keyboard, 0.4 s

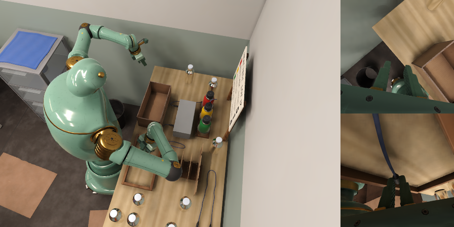R -148 1314 476, -43 80 -42, 69 -1 -72, 11. L -149 1139 1045, 30 94 13, 42 -1 -91, 28. Base. Camera 1355, 2 87 50, 100 -2 0

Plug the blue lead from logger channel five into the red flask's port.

R> d28 r81 w29 i6 e4 l7 x11
